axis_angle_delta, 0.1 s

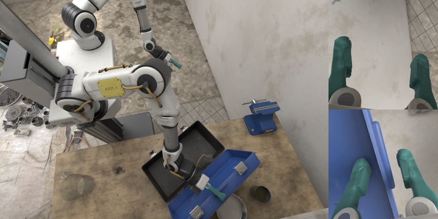R 467 -567 321, 68 -70 -19, 10 -18 98, 33. L 455 92 198, 61 -46 -64, -51 38 -77, 72. Camera 315 -476 949, 4 39 -92, 98 -19 -4

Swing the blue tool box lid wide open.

right position: -1.2 1.3 0.0; rotation: -1.00 -0.01 -0.08 0.5; gripper: 7.2
left position: 0.0 0.0 0.0; rotation: -0.99 0.13 0.02 0.1
